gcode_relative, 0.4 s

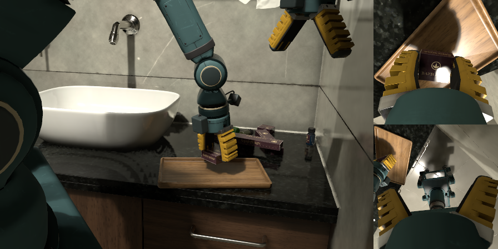R 567 -70 1102, 0 0 -100, 0 -100 0, 87. L 567 158 853, 18 3 -98, 14 -99 -1, 48. Camera 80 -479 1154, 51 81 -28, 85 -53 2

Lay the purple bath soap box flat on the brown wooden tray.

T1 G91 G1 X0.0 Y-0.1 Z0.0
T2 G91 G1 X-10.9 Y-4.8 Z-4.3 A0.0 B0.0 C0.0 S38.2
